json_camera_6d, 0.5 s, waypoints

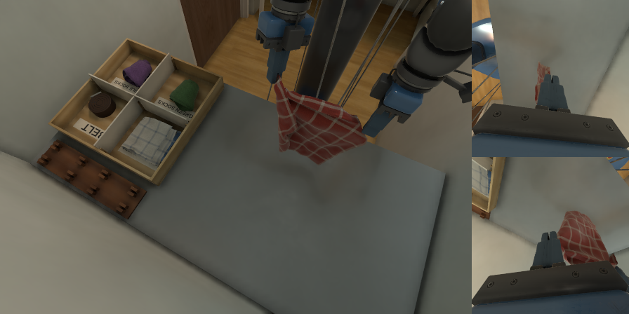R 85 -181 524, -8 65 76, 94 -19 27, 2. L 290 -61 504, -8 56 83, -50 70 -52, 1. Base. Camera 731, -4 -37 -93
{"right": {"position": [0.085, -0.181, 0.524], "rotation": [-0.321, -0.734, 0.598, 0.944, -0.195, 0.268], "gripper": 0.002}, "left": {"position": [0.290, -0.061, 0.504], "rotation": [0.864, 0.451, -0.223, -0.497, 0.697, -0.517], "gripper": 0.001}, "base": [0.000, 0.000, 0.000]}

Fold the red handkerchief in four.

{"right": {"position": [0.085, -0.181, 0.524], "rotation": [-0.320, -0.735, 0.598, 0.944, -0.194, 0.267], "gripper": 0.000}, "left": {"position": [0.291, -0.061, 0.504], "rotation": [0.865, 0.449, -0.223, -0.496, 0.698, -0.517], "gripper": 0.000}, "base": [0.000, 0.000, 0.000]}
